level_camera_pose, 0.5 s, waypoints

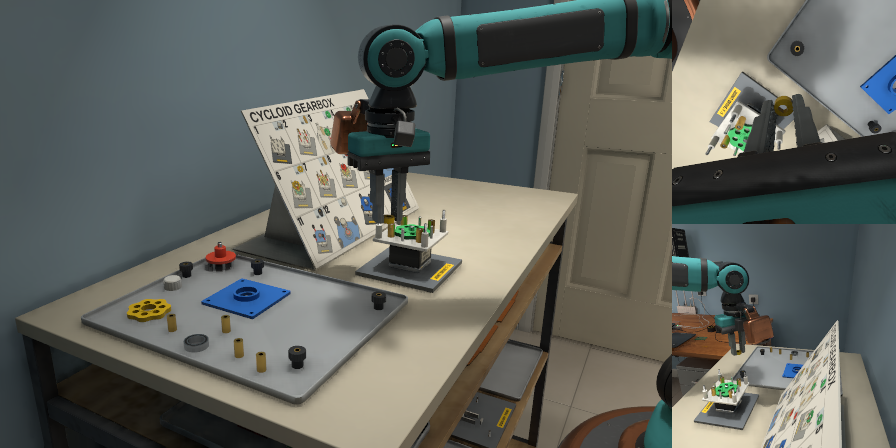R 76 262 822, 0 100 -1, -93 0 -37, 20. Base. Camera 399, 0 32 95, 100 0 0
R519565456500600499407500463020 B500500500

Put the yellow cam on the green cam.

R531567480500600500409500459000
